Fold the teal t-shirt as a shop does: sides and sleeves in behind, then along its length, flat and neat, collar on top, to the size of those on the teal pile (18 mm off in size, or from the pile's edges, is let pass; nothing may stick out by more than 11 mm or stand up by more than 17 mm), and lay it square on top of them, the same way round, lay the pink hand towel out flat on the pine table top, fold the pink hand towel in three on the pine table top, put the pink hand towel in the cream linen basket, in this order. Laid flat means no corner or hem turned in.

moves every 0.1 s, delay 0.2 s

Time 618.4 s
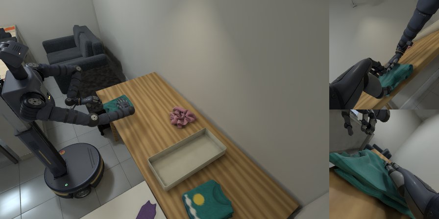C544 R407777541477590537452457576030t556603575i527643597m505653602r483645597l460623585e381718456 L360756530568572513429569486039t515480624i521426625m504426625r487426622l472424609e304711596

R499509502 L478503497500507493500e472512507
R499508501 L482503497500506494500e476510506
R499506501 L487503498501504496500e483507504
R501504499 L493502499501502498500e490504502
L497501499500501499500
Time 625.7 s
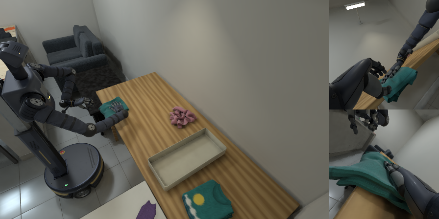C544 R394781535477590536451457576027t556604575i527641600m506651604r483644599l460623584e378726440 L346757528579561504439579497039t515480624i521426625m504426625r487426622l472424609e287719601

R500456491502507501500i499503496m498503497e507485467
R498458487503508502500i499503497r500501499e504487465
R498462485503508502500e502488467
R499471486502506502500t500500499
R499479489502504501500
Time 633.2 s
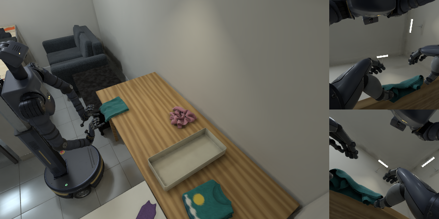C544 R367776504580469552474405483068t515505626i521588625m504586625r488588622l473584609e320757433 L348776534596477485526595516065t515493625i521413626m504414625r487412622l473412610e280744576

R506500502t500510500i500496500r500497500 L503500505t500498500r500503500l499500498
R506500502i500494500m500496499 L504500505t501490499i500505499m500505499l499501498
R506501501t500502500i500498500m500499500 L504501505t500498500i500502500m500501500l500500498
R506501501t500507499i500496500m500498500 L503501505t500490499i500507499m500503499l500500499
R506501502t500501500i500501500m500501500 L503501505t499504500i500498500m500499500
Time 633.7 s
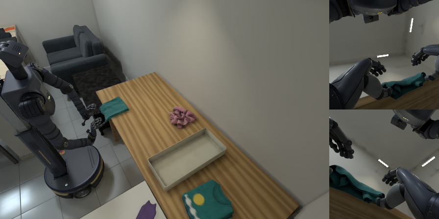C544 R370776505580469552474405483051t515513625i521579625m504579625r488580622l473582609e322757435 L350776537596477485526595516045t516482624i521422625m504422625r487420622l472418609e281744576

R505502502 L504502505i500498500
R505503502m500501500 L504503505
R505503501 L503503504
R504502501 L502502503500499500500
R502501501 L501501502
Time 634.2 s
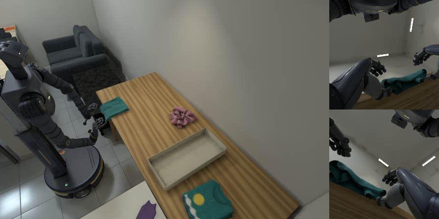C544 R373777506580469552474405483050t515515625i521579625m504580625r488580622l473582609e323756437 L352777540596477485526595516049t514485624i521421625m504421625r487420622l473419609e282744575

hold
hold
hold
R502500499 L501500501
R504499498 L502499503
R505498498 L503498504
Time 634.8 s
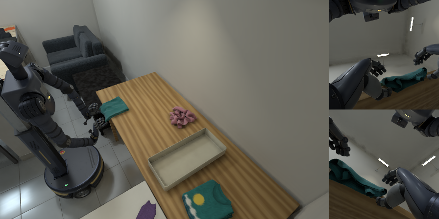C544 R374777506580469552474405483050t515515625i521579625m504580625r488580622l473582609e324756439 L352778541596477486526595516049t514485624i521421625m504421625r487420622l473419609e282744574

R504497498 L503497504
R503495498 L502496504
R501494499 L502495503
R500492500 L501493501
R500492500 L500492500
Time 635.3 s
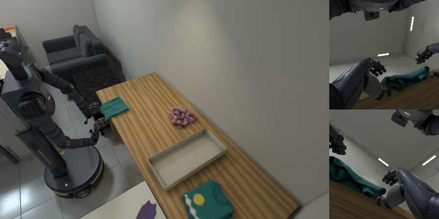C544 R376776505580469552474405483050t515515625i521579625m504580625r488580622l473582609e325756437 L354776543596477486526595516049t514485624i521421625m504421625r487420622l473419609e283743576

R499492499 L499492499
R498492499 L499492499
R498492498 L498493499
R498492499 L498493499
R498493499 L498492499
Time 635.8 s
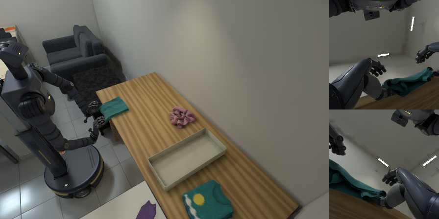C544 R376771505580469552474405483050t515515625i521579625m504580625r488580622l473582609e324756431 L354772543596477486526595516049t514485624i521421625m504421625r487420622l473419609e282741580

R498493499 L498492498
R498493500 L499494498
R498494500 L499495498
R499495500 L499495499
R499496500 L499497499
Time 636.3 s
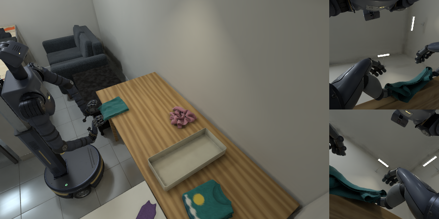C544 R375767505580469552474405483050t515515625i521579625m504580625r488580622l473582609e322756427 L353768542596477486526595516049t514485624i521421625m504421625r487420622l473419609e280739584

L500498499
hold
hold
hold
R500498500 L500499500
R500496500 L500497500
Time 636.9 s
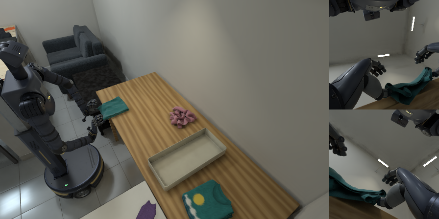C544 R374766505580469552474405483050t515515625i521579625m504580625r488580622l473582609e322756426 L353767541596477486526595516049t514485624i521421625m504421625r487420622l473419609e280738585

R499495499 L499495499
R499494500e502499494 L500494499
R499493501 L501493499
R499492501 L501493498
R499493502 L502494498
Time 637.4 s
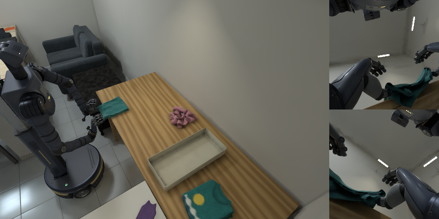C544 R374763505580469552474405483050t515515625i521579625m504580625r488580622l473582609e322756424 L353764541596477486526595517049t514485624i521421625m504421625r487420622l473419609e280737586

R499494503 L503494498
R499496504 L504496498
R499497503 L503498499
R500498502 L502498499
hold
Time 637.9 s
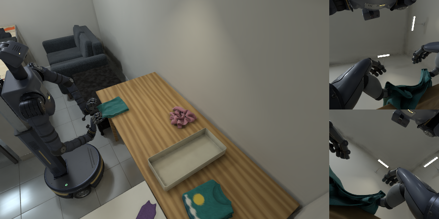C544 R374760506580469552474405483050t515515625i521579625m504580625r488580622l473582609e322756423 L354762540596477486526595516049t514485624i521421625m504421625r487420622l473419609e280736588

L500500500
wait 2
R499499499 L499499500
R498497497 L499498500
R498497496 L499497501
R499497497 L499497501
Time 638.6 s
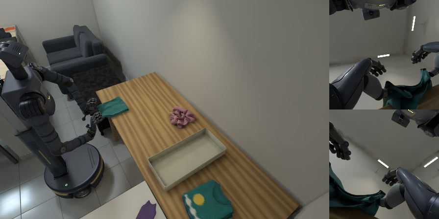C544 R373760506580469552474405483050t515515625i521579625m504580625r488580622l473582609e322756423 L354761540596477486526595516049t514485624i521421625m504421625r487420622l473419609e280735588

R499497497 L499497501
R499497497 L499497500
R499498498
L499500500
hold
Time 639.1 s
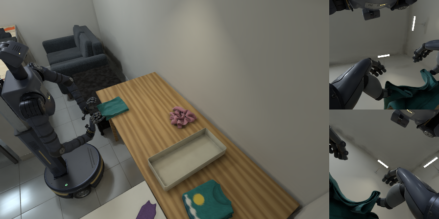C544 R373758505580469552474405483050t515515625i521579625m504580625r488580622l473582609e321755420 L354760540596477486526595516049t514485624i521421625m504421625r487420622l473419609e280734589

hold
hold
hold
hold
hold
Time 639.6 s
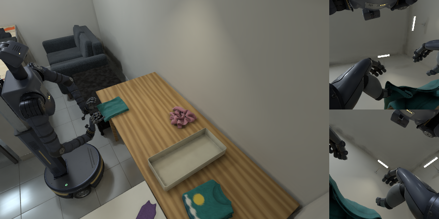C544 R373758505580469552474405483050t515515625i521579625m504580625r488580622l473582609e321755420 L354760540596477486526595516049t514485624i521421625m504421625r487420622l473419609e279734589

R498501498 Lt501498500i500502500m500501500r500502500l500502500
R496502496 Lt501495500i500505500m500504500r500505500l500506500
R494504495 L501501500r500505500
R492505494 Lt500496500i500505500m500504500r500506500l500506500
R492507494 L501502500t500496500i500505500m500504500r500506500l500505500
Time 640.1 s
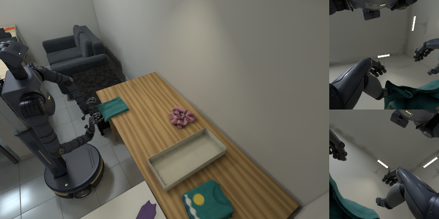C544 R372759504580469552474405483050t515515625i521579625m504580625r488580622l473582609e320755419 L354760540596477486526595516044t515483624i521424625m504423625r487423622l473423609e279734589

R493509495 L501502500i500505500m500504500r500506500l500505500
R495510496 L501502500t500497500i500505500m500504500r500506500l500505500
R498511497 L501502501t500497500i500505500m500504500r500506500l500505500
R499512498 Lt500496500i500505500m500504500r500506500l500505500
R500513499 L501501500i500505500m500504500r500506500l500505500
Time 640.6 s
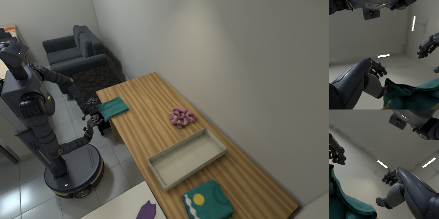C544 R368763501580469552474405483050t515515625i521579625m504580625r488580622l473582609e318755419 L354761540596477485526595516032t515478624i521432625m504429625r487432622l472430609e280735588

R500513500 L501502500t500496500i500505500m500504500r500506500l500505500
R500513499 L501502501t499496500i500505500m500504500r500506500l500505500
R500513500 L501502501t499496500i500505500m500504500r500506499l500505500
R501513501 L501502500t500496500i500505500m500504500r500506499l500505500
R504512502 L501502500t500495500i500505500m500504500r500506500l500505500
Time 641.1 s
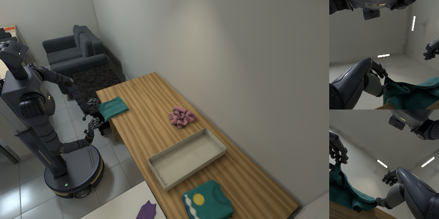C544 R368771500580469552474405483050t515515625i521579625m504580625r488580622l473582609e319756424 L355762541596477486526595516020t515472624i521439625m504436625r487442622l472438609e280736588

R507511503 L501503501t500495500i500505500m500504500r500505500l500505500
R509508505 L502503501t500495500i500506500m500504500r500505500l500505500
R510505506 L502502500t500495500i500506499m500504500r500505500l500505500
R510502506 L501501500t500495500i500506499m500504500l501505500
R509500505 L500501500t500495500i500505499m500504500l501504500
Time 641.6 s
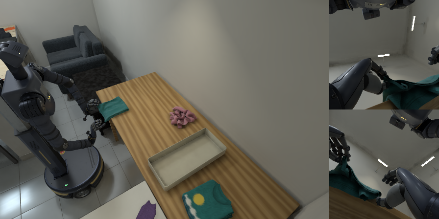C544 R371776502580469552474405483050t515515625i521579625m504580625r488580622l473582609e321757432 L356763541596476485526595516006t515465624i521447626m504442625r487450622l472446609e281736587

R507500504 L500501500t500494500m500504500
R505500503 Lt500493499m500504500
R503500502 Lt500492499m500505500
Lt500497499i500503499m500505500
Lm500506500
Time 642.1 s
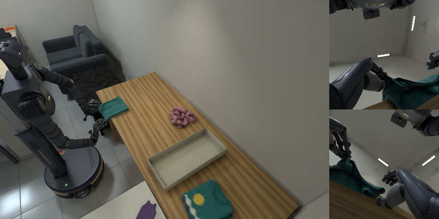C544 R375777504580469552474405483050t515515625i521579625m504580625r488580622l473582609e324757436 L356764541596477486526595516000t515463625i521449626m504448625r487453622l473451609e281737586

Lt502481493i499510496m500504497
Lt504466485i497517492m501507495
Lt506455476i496523488m501510493
Lm501510494
Lt506459477i495523488
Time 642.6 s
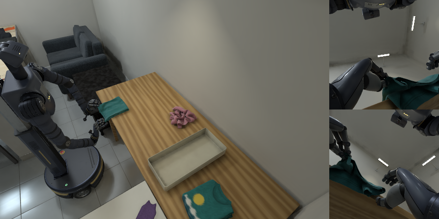C544 R375777504580469552474405483050t515515625i521579625m504580625r488580622l473582609e324756436 L356764541596477486526595516000t514460625i523450626m503450625r487453622l473451609e281737586

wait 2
R501498499
R501496499
R502495499
R502493499
R500492498
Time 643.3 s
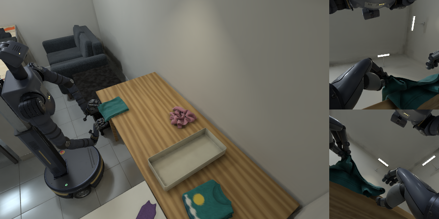C544 R375776504580469552474405483050t515515625i521579625m504580625r488580622l473582609e324756435 L356764541596477486526595516000t514459625i522449626m502450625r487453622l473451609e281737586

R499491498
R499490499e501499489
R498490499e501499489
R498491499
R499491500
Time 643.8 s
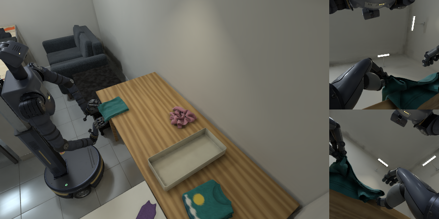C544 R376771504580469552474405483050t515515625i521579625m504580625r488580622l473582609e324756430 L356764541596476486526595516000t514459625i522449626m502450625r487453622l473451609e281737586

R500490501
R499491501
R499492502
R501493502
R502494503
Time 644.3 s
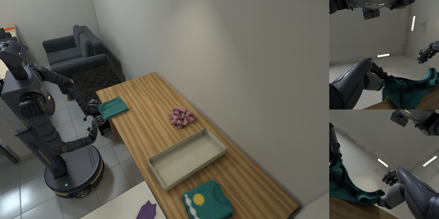C544 R375766504580469552474405483050t515515625i521579625m504580625r488580622l473582609e323756425 L356764541596476486526595516000t514459625i522449626m502450625r487453622l473451609e281737586

R501496502
R500498501
hold
hold
hold
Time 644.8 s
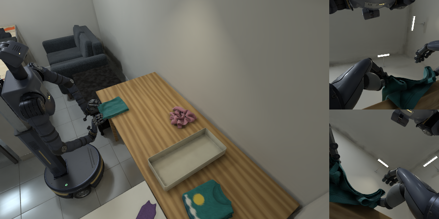C544 R375764505580469552474405483050t515515625i521579625m504580625r488580622l473582609e323756424 L356764541596477486526595516000t514459625i522449626m502450625r487453622l473451609e281737586

hold
Rt500504500i500497500m500497500r499496500l500497500
Rt500505500i500495500m500495500r499495500l500496500
Rt500505500r500495500l500496500
Rt500505500i500495500m500495500r500494500l500495500
Rt500504500i500495500m500495500r500494500l500495500
Rt499505500i500495500m500495500r500494500l500495500
Rt499505500i500495500m500495500r500494500l500495500
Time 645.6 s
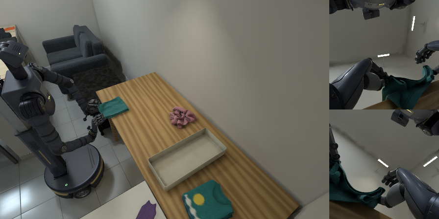C544 R375764505580469552474405483038t516521625i521573625m504573625r487573622l473576609e323756424 L356764541596477486526595516000t514459625i522449626m502450625r487453622l473451609e281737586

Rt500505500i500495500m500495500r500494500l500495500
Rt500505500i500495500m500495500r500494500l500495500
Rt500506500i500495500m500495500r500494500l500495500
Rt500506500i500495500m500495500r500494500l500495500
Rt500505500i500495500m500495500r500494500l500495500
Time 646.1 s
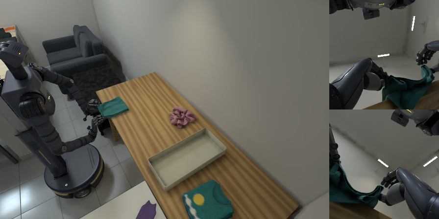C544 R375763505580469552474405483023t515528625i521565625m504565625r487563622l472568609e323756424 L356764541596477486526595516000t514459625i522449626m502450625r487453622l473451609e281737586

Rt500506500i500495500m500495500r500494499l500495500
Rt500506500i500495500m500495500r500494499l500495500
Rt500506500i500495500m500495500r500494500l500495500
Rt500506500i500495500m500495500r500495500l500494500
Rt500506500i500494500m500495500r500495500l500494500
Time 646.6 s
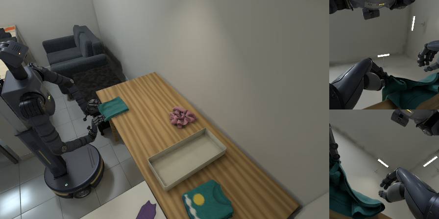C544 R375763505580469552474405483006t515537625i521558626m504558625r487554621l472560609e323756424 L356764541596477486526595516000t514459625i522449626m502450625r487453622l473451609e281737586

Rt500505500m500497500r500499500
Rt501511496i500495498m500498499r500501500
Rt502523490i499488495m500495497
R501501500t503527487i499485493m500493496
R501502501t502518492i499488495m500495498
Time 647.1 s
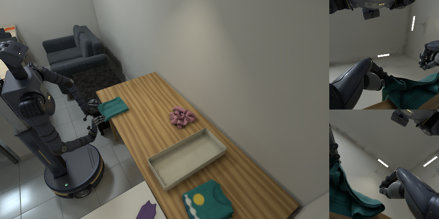C544 R375764505580469552474405483000t515544624i521553626m504552625r487550622l472553609e323756424 L356764541596477486526595516000t514459625i522449626m502450625r487453622l473451609e281737586

R501502501t501508497i499493498m500498500
R501502501t501500499i499497499m500500501
R501502501i500497499
R501502501t500501499
R501502501
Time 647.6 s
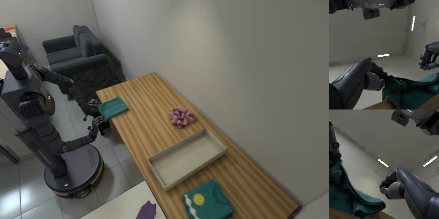C544 R376765505580469552474405483000t514544624i521553626m504552625r487551622l472553609e323756425 L356764541596477486526595516000t514459625i522449626m502450625r487453622l473451609e281737586

R501503501t500503499m500499499
hold
R501502500
R501502501
R501502501
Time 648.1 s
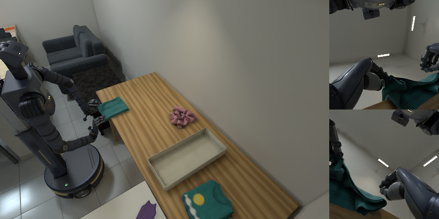C544 R376766506580469552474405483000t514543624i522553626m504551625r487551622l472553609e324756427 L356764541596477486526595516000t513459625i522449626m502450625r487453622l473451609e281737586

R501502501
R501502500
hold
R500501500
hold
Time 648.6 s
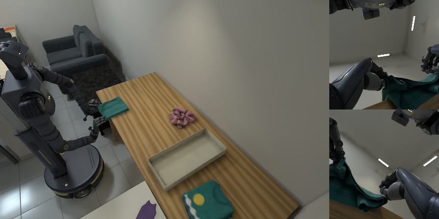C544 R377767506580469552474405483000t514543624i522553626m504551625r487551622l472553609e324756428 L356764541596477486526595516000t513459625i522449626m502450625r487453622l473451609e281737586

hold
R503492502498501503500 L502495502498500503500
R505485503497501506500 L504490503497500505500
R505483502496500506500 L505488503496500506500
R504483502496499506500t501504499 L504488503496500506500
R505482502496500506500 L504488503496500506500
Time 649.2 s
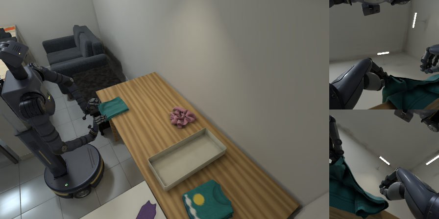C544 R379762507582477552480403487000t514543624i522553626m504551625r487551622l472553609e322755422 L357761542597482486520597512000t514459625i522449626m502450625r487453622l473451609e280734590

R504484503496500506500e499497484 L504489503496500506500
R502490502 L503493502
R501497500
hold
hold
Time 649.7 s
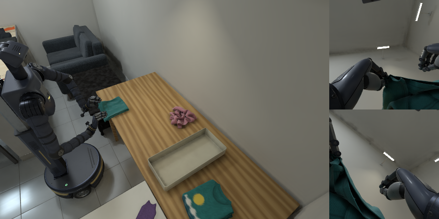C544 R381756508583486554488401492000t515544624i522553626m504551625r487551622l472553609e322754416 L359756544599489487512599507000t514459625i522449626m502450625r487453622l473451609e278731594

hold
R497500499
R495500497501500499500t500496501i500504501m500506502r500506502l499505501 L500500500500500501500
R492501496501500498500t500476503i501517502m500524503r499525503l497520503
R489502495501500498500t500460502i501537501m499535502r499536501l499538499
R488502494501500498500t500460499i499531500m500534499r501535498l501529498
